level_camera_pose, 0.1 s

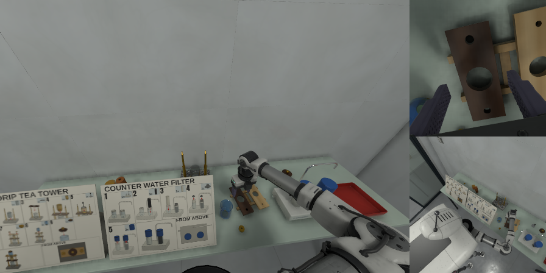R 186 631 414, 0 100 0, 95 0 31, 72. Base. Camera 700, 0 57 82, 100 0 0
R546658354500600500595500531072 B500500500

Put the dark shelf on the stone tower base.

R546662354500600500595500531072
